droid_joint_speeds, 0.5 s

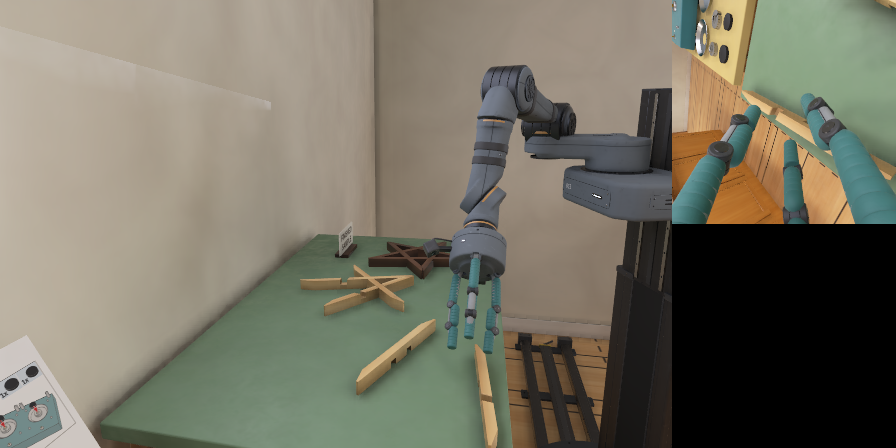R joints 31 -79 65 98 -18 -40 -130, 524 412 83, 27 71 -65, 69 -61 -38, 53. Torso joints 883. Base. Camera 768 1199 486, -3 -97 -24, -100 4 -3

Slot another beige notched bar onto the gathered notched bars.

[-0.30, 0.22, 0.18, -0.28, -0.30, 0.07, 0.16, 0.59, 0.000, 0.000, 0.000, 0.000]
